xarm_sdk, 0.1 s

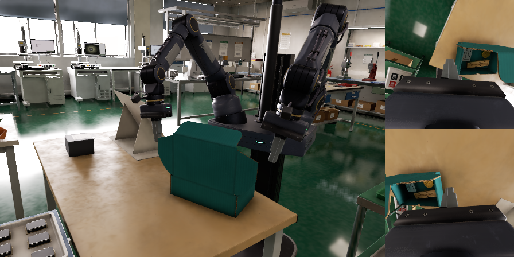R 551 -194 984, 8 18 -98, 1 -98 -18, 0. L 542 218 1010, 9 -17 -98, 3 -98 18, 0. Base. Camera 1269 408 1290, -81 -52 -28, -55 84 4
right.set_servo_cartesian([551.3, -193.8, 983.8, -169.8, -4.7, -0.1])
right.set_gripper_position(0)
left.set_servo_cartesian([542.1, 217.7, 1009.9, 169.8, -4.7, 2.4])
left.set_gripper_position(0)
base.move(0.0, 0.0, 0.0)

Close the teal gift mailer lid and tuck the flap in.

right.set_servo_cartesian([581.0, -186.3, 988.1, -161.9, -8.4, -1.6])
right.set_gripper_position(1)
left.set_servo_cartesian([572.2, 211.5, 991.4, 161.8, -8.4, 4.1])
